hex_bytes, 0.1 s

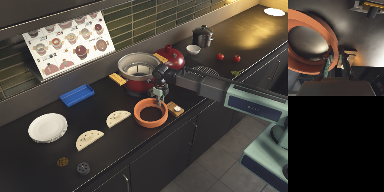R 95 979 1074, 3 100 4, 62 -5 78, 15. Base. Camera 1028, 0 65 76, 100 0 0

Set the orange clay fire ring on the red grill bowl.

7FD7F97C880A806801FFF800800800
